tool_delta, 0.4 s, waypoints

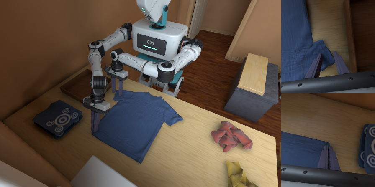R -243 669 403, -18 90 -40, -91 -1 41, 4. L -157 674 682, -10 98 -18, -87 0 50, 40. Base. Camera 690, 0 71 70, 100 0 0

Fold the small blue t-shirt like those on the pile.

R500500500500500500498 L500495502500500500490 B500500500
